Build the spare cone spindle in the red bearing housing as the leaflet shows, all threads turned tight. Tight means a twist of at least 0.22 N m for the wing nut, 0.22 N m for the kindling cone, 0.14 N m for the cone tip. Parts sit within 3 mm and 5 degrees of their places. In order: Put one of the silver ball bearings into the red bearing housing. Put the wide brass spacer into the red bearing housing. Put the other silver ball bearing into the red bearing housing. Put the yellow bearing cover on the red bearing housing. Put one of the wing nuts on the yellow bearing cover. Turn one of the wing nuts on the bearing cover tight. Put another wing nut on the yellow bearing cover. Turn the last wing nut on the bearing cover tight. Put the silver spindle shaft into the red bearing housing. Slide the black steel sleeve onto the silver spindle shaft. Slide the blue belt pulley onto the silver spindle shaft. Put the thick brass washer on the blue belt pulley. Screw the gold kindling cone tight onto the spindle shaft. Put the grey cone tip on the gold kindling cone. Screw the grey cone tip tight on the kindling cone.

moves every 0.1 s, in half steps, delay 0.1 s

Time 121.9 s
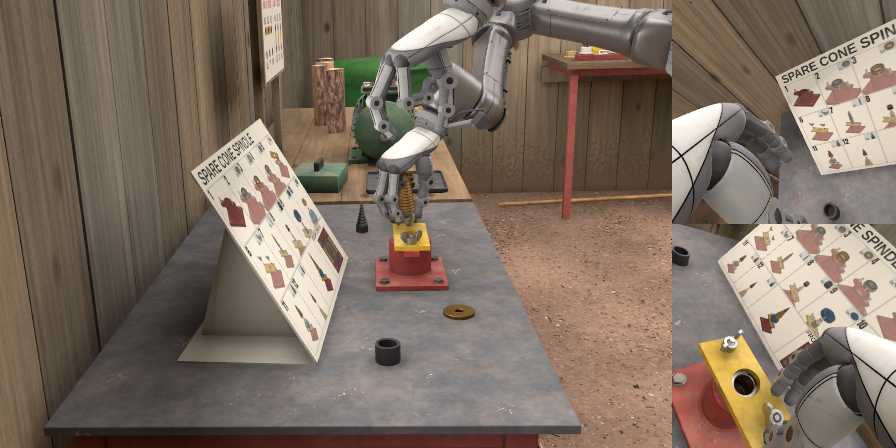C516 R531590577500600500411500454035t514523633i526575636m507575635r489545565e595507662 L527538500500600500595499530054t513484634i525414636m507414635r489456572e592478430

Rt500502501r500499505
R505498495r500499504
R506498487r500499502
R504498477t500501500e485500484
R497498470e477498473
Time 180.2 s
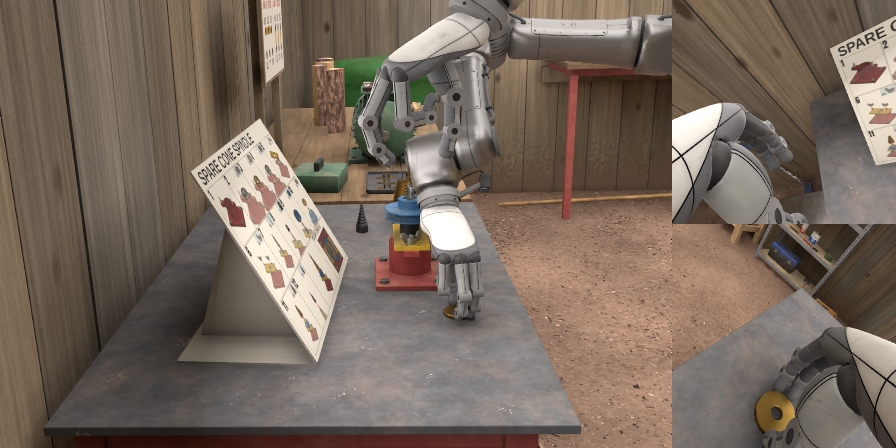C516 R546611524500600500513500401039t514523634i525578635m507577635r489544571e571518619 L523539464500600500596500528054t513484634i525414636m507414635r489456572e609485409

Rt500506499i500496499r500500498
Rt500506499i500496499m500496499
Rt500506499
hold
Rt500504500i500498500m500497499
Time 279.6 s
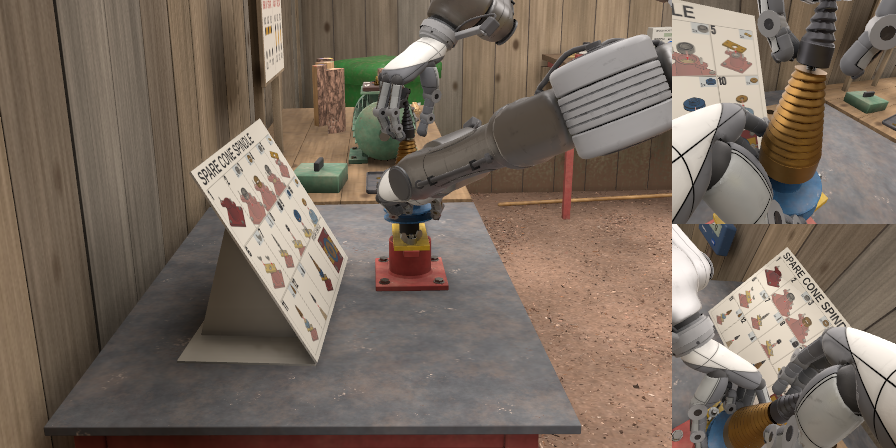C516 R532551566501600502421502439030t515528634i525574635m507574635r489543571e593463651 L533584565525569567591507459043t513487633i526404635m507451567r489453560e571523444

R496492501496442501500e498438452 Lt492451484
R496496501498452500500e491488479 Lt492451484
R500498498500454502500 Lt492451484i496559482
R504500499500446500500 Lt492451484
R504498501502428500500 Lt492451484
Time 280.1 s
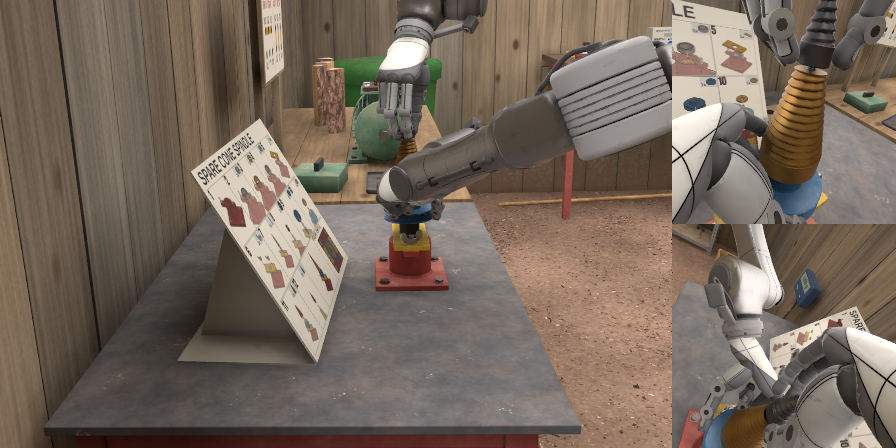C516 R531551566500600500456500410030t515528634i525574635m507573635r489543571e593459647 L533584565525569568591507459043t513486633i526404635m507451567r489453560e571523445

R504498501500412498500 Lt492451484
R504498499500400498500e448598470 Lt492451484
R504500497500390498500 Lt492451484
R504498497500384498500e437560413 Lt492451484
R504500497502382498500 Lt492451484
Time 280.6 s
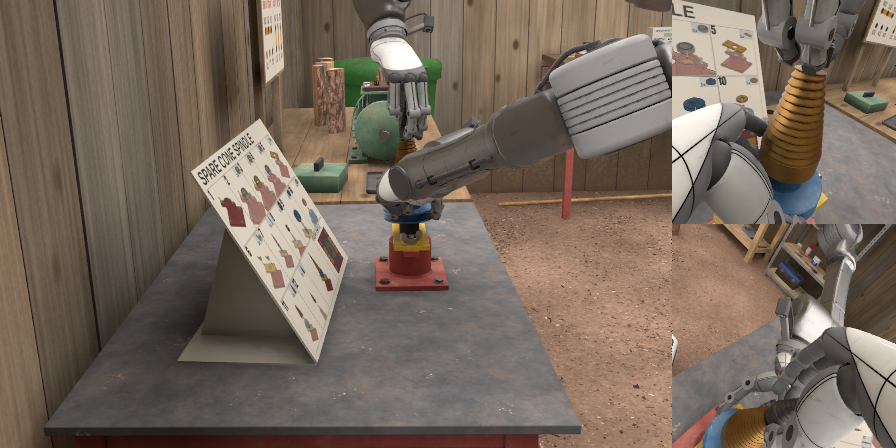C516 R531551566499600500531500405030t515528634i525574635m507573635r489543571e584482646 L533584565525569567591507459043t513486633i526404635m507451567r489453560e571523444

R502498498502382500500e445530385 Lt492451484
R504500499504382499500e454512382 Lt492451484
R502498500504382501500 Lt492451484
R502500500504386501500e475492399 Lt492451484
R502500502504420501500t500501501e486484429 Lt492451484
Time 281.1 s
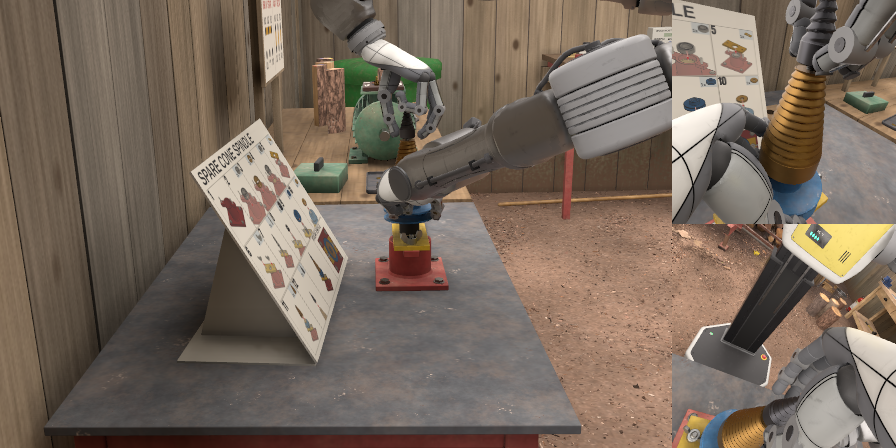C516 R531551566500600498598500478030t515527634i525574635m507573635r489543571e572489622 L533584565525569568591507459043t513486633i526404635m507451567r489453560e571523445

R503496504504462501500 Lt492451484
Lt492451484
Lt492451484
Rt500500499 Lt492451484
Lt492451484
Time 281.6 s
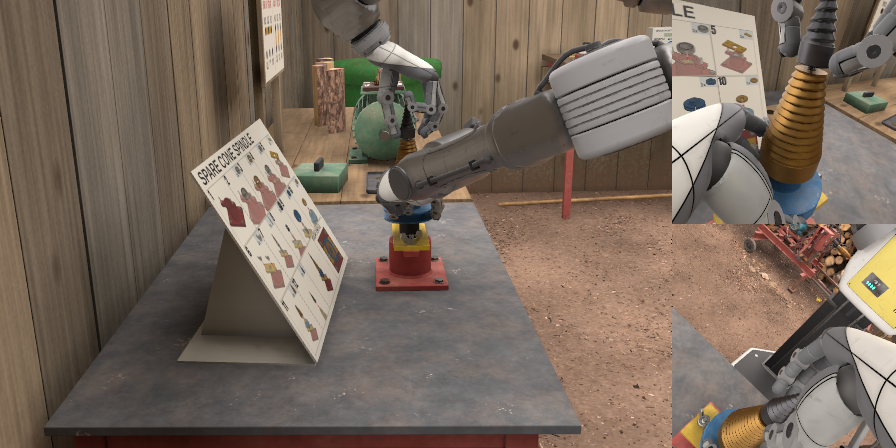C516 R531551566500600499599500514030t515528635i525574635m507573635r489543571e571486614 L533584565525569567591507459043t513486633i526404635m507451567r489453560e571523444

R502500500502500500500 Lt492451484
Re497522494 Lt492451484
Re498530500 Lt492451484
Rt500501500i500499500m500498500e496536501 Lt492451484
R502498502500502500500t501504500i500496500m500495500 Lt492451484
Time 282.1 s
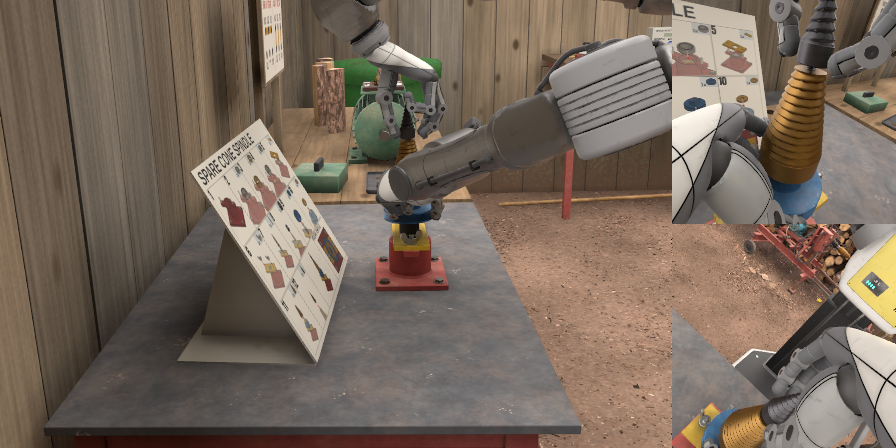C516 R531551566500600500599500514030t515528634i525574635m507573635r489543571e570489615 L533584565525569568591507459043t513486633i526404635m507451567r489453560e571523445

Lt492451484
R502498502500504500500i500496500m500495500 Lt492451484
R504500501500506500500t500498500i500496500m500495500 Lt492451484
R504498501500510500500i500496500m500495500 Lt492451484
R504498501500518500500i500496500m500495500 Lt492451484
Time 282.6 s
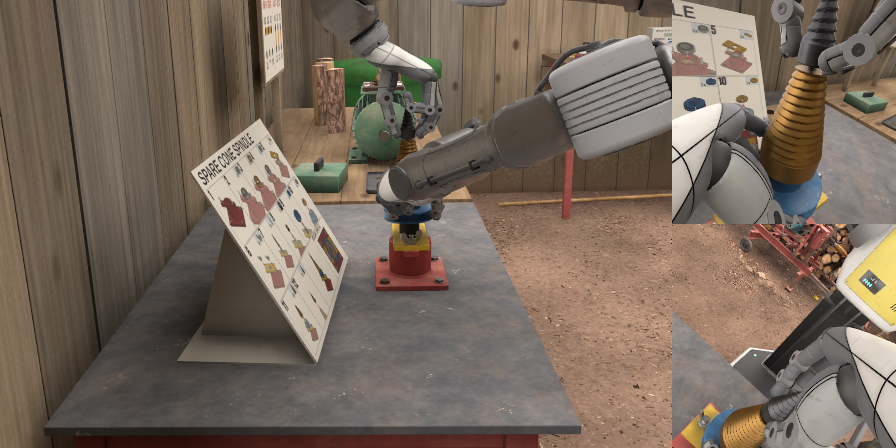C516 R531551566500600500599500511022t515530634i525569635m507567635r489543571e570491615 L533584565525569568591507459043t513486633i526404635m507451567r489453560e571523444

R502498502500536500500i500496500m500495500 Lt492451484
R502500502500556502500i500496500m500495500 Lt492451484
R502498502498584502500i500495500m500499500e516500560 Lt492451484
R503498504498608502500i500497500e526492585 Lt492451484
R501498504498622500500t501512498i499497499m499495498r500500499 Lt492451484
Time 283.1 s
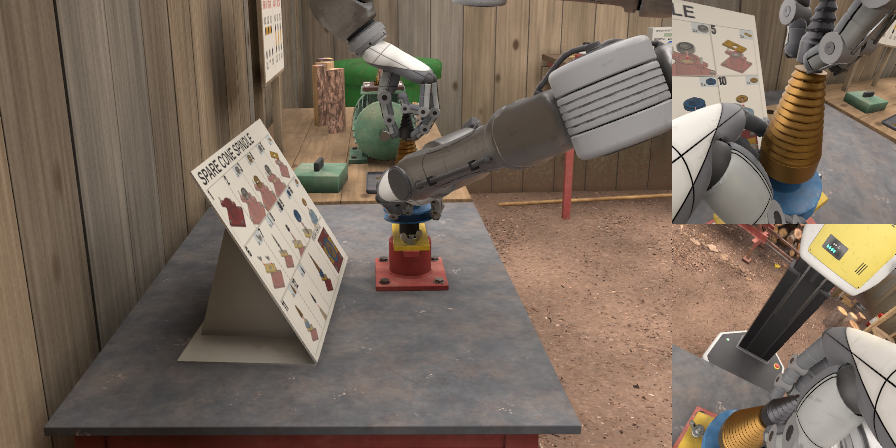C516 R531551566500600501596501472019t515526634i526563636m507561636r489543571e572491623 L533584565525569567591506459043t513486633i526404635m507451567r489453560e571523445

R503498504498626500500t502521495i499494497m499489495r500500497e550476605 Lt492451484
R503496504498626500500t503527492i498491496m499486493 Lt492451484
R502496502498622500500t502525492m499486493r500500497e561450587 Lt492451484
R502496502496612503500t502525492i498489496m499484492r500500497 Lt492451484
R502496502498602502500t502525492r500500497e546422535 Lt492451484
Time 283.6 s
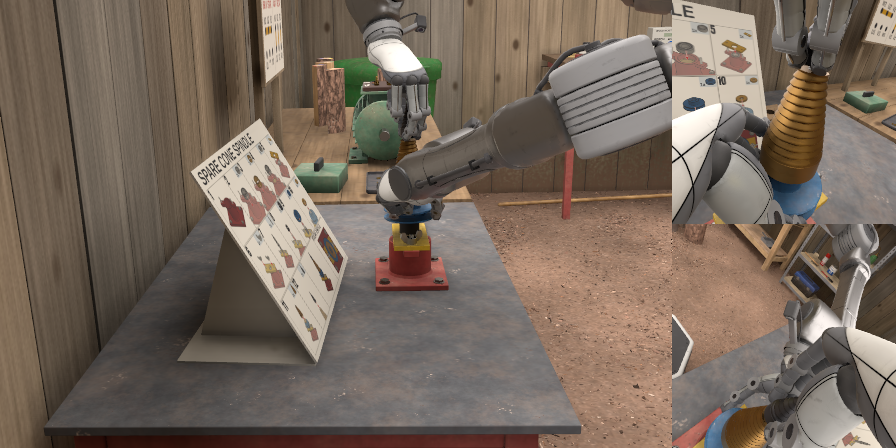C516 R531551566501600502512502401016t515530634i525562635m507562636r489543568e587479651 L533584565525569567591507459043t513486633i526404635m507451567r489453560e571523445

R504496501498590502500t502524492r500500497 Lt492451484
R504496499498576502500t502525492r500501497 Lt492451484
R506496501498564502500t502525492r500501497 Lt492451484
R508496501498560500500t502525492r500501497e510482500 Lt493451484
R508498501500566500500t502525492i497490496r500501498e501528518 Lt493451484
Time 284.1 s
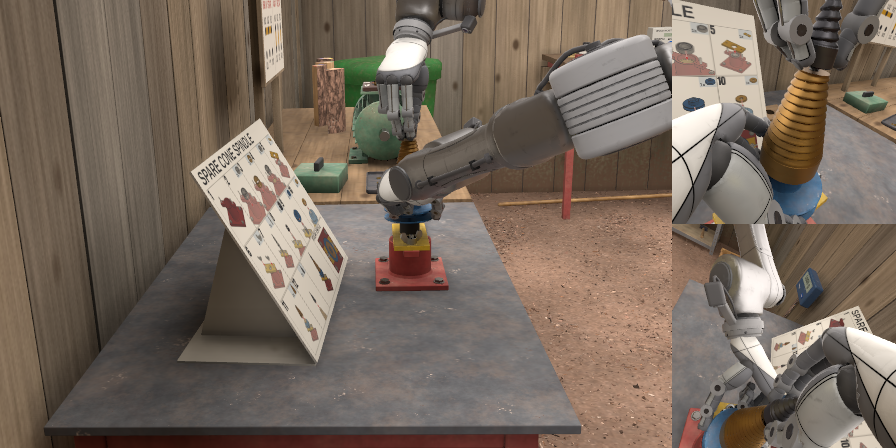C516 R531551566501600501449501414016t515530634i526562635m509562636r489544563e593463651 L533584565525569567591507459043t513487633i526404635m507451567r489453560e571523445

R506498499500580502500t502525492e491550520 Lt492451484
R506496499500594502500t502525492r500502499 Lt492451484
R506498497498608502500t502525492m497484492e467526469 Lt492451484
R505498495500618502500t502524492 Lt492451484
R505496495500622502500t502524492m497483491e445494410 Lt492451484
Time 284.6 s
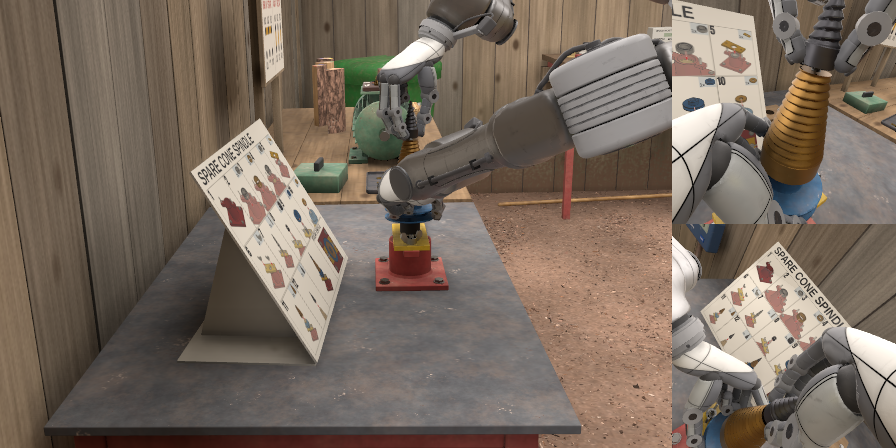C516 R531551567501600500404501471016t515530634i525563635m508563636r489546561e591471652 L533584565525569568591507459043t512487633i526405635m507451567r489453560e571523444

R505496495502624502500t502523493 Lt492451484
R506496497502624500500t502523493i498488496e446490383 Lt492451484
R506496497502624500500t502522493i498486495m501485492 Lt492451484
R506496497504624499500t501521493m502485493e460502389 Lt492451484
R506496497504618497500t501521493e472488389 Lt492451484
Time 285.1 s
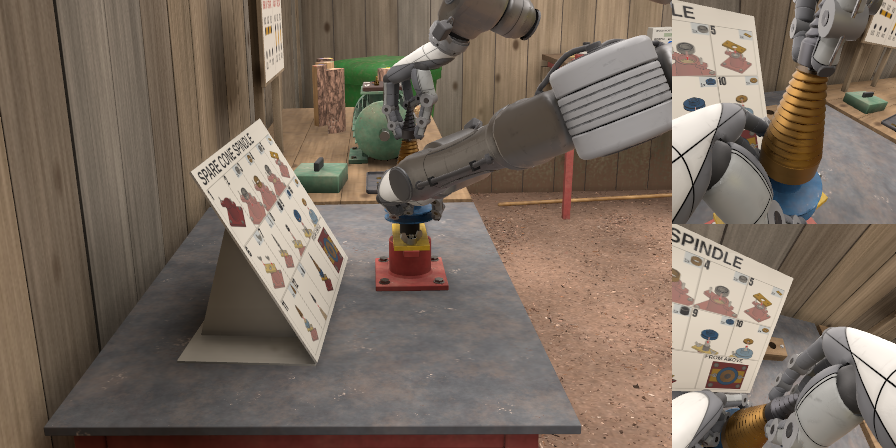C516 R531551567500600498437501578014t516532634i526564636m504561635r489547560e577469623 L533584565525569568591507459043t513487633i526404635m507451567r489453560e571523444

R505496495504580499500t501521493e486480417 Lt492451484
R503496495502536500500t501522493 Lt492451484
Rt501521493 Lt492451484
R504496499t501521493 Lt492451484
Rt501521493 Lt492451484
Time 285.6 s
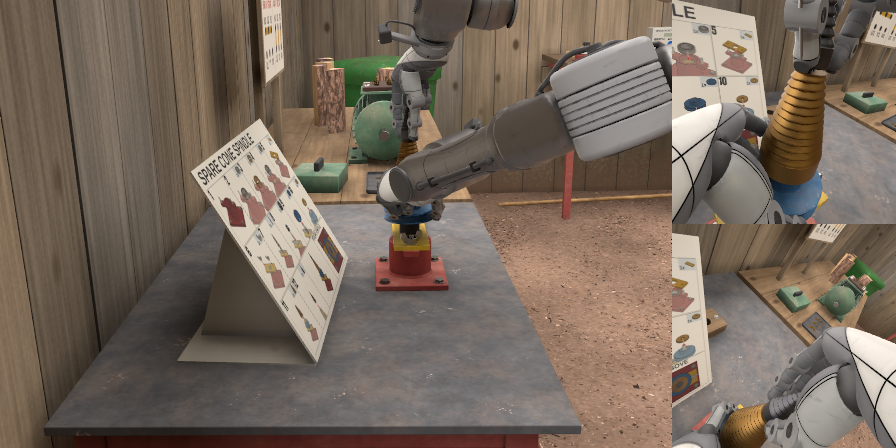C516 R531551567500600500480500598015t515532634i527564636m507562636r489547560e575467613 L533584565525569568591507459043t513487633i526404635m507451567r489453560e571523444

R502498500500500500500t501521493 Lt492451484
Rt501521493 Lt492451484
Rt501521493 Lt492451484
Rt501522493 Lt492451484
R502498502t501522493 Lt492451484
Rt501522493 Lt492451484
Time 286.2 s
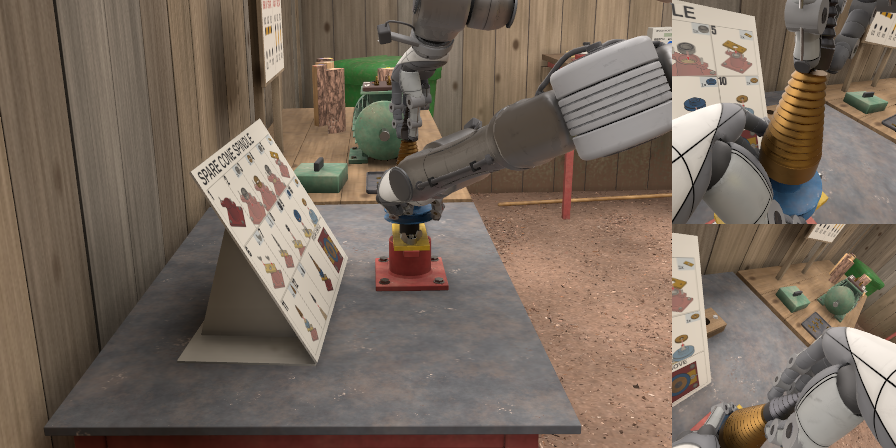C516 R531551567500600500480500598015t515531634i527564636m507561636r489547560e575467613 L533584565525569568591507459043t513487633i526404635m507451567r489453560e571523444

Rt501522493 Lt492451484
Rt501522493 Lt492451484
Rt500518495i497489496m499488494 Lt492451484
R504498497t500507499i499496499m500495498 Lt492451484
R503496495500496500500t500499500i500501500m500501500 Lt492451484
R503496495500486500500 Lt492451484
R504498497500472500500 Lt492451484
R502498500500440500500t500499500i499499499m500499499 Lt492451484
